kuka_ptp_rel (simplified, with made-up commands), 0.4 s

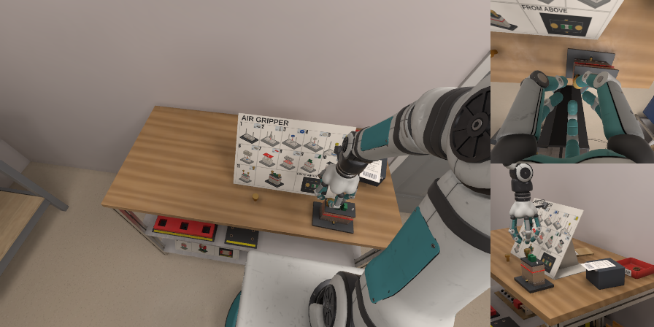R joints 3 10 137 0 33 137, 412 -21 170, 0 0 -100, -77 -64 0, 36, tips 0 -26 146, 24 -9 146, 16 20 146, -15 21 146, -25 -7 146. Torso joints 782. Base. Camera 12 198 867, 56 9 -82, 16 -99 0

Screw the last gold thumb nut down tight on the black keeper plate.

PTP_REL {A1 -12.81, A2 3.51, A3 -2.17, A4 0.33, A5 -1.40, A6 -33.87}
GRIP(38.2)
SET_ring({ring_x 0.2, ring_y -1.3, ring_z -0.1})
